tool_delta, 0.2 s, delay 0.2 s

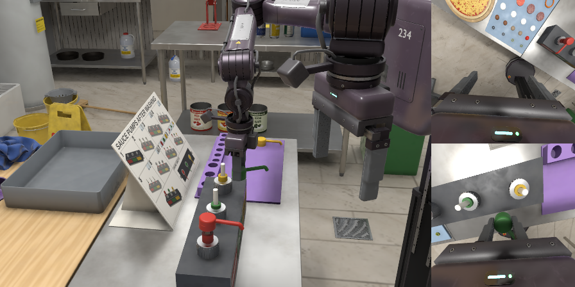R 50 597 1055, 0 100 0, 28 0 96, 36. L 164 305 545, 0 100 0, -29 0 96, 110. Base. Camera 1601, -1 44 90, 100 2 0

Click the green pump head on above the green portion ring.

R516417473500500540489 L500499500500500500500 B500500500
